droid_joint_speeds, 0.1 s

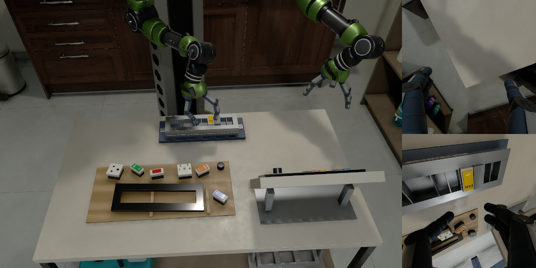R joints -8 -13 110 -27 -96 -43, 455 -217 910, 49 9 -87, 48 80 35, 55, tips 0 -36 146, 12 35 147, -12 35 146. L joints -1 48 33 22 -114 35, 657 171 958, 0 0 -100, -86 -51 0, 126, tips 0 75 145, 12 -74 147, -12 -74 147. Torso joints 757. Base. Camera 1206 -717 1762, -59 37 -72, 55 83 -2

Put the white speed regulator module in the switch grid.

[0.39, 0.22, -0.15, 0.71, -0.38, 1.15, 0.57, 0.000, 0.000, 0.000, 0.000, 0.000, 0.000, 0.000, 0.000, 0.000, 0.00, -0.01, 0.02, 0.00, -0.01, 0.01, 0.00, 0.000, 0.000, 0.000, 0.000, 0.000, 0.000, 0.000, 0.000, 0.000, 0.000, 0.000, 0.000, 0.00]
